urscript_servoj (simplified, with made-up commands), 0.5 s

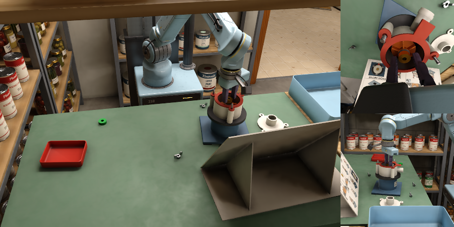R joints -25 33 -15 76 -17 86 138, 605 158 150, 0 -1 -100, -45 89 -1, 31. Torso joints 422. Base. Camera 1390 -173 721, -78 14 -61, 17 98 1
servoj([-0.4417, 0.5692, -0.2610, 1.3325, -0.2945, 1.4935, 2.4137])
rq_move(146)
set_torso([0.422])
set_base([0.000, 0.000, 0.0000])

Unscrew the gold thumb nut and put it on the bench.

servoj([-0.4436, 0.5700, -0.2537, 1.3484, -0.2892, 1.4712, 2.4291])
rq_move(255)
set_base([0.000, 0.000, -0.0005])
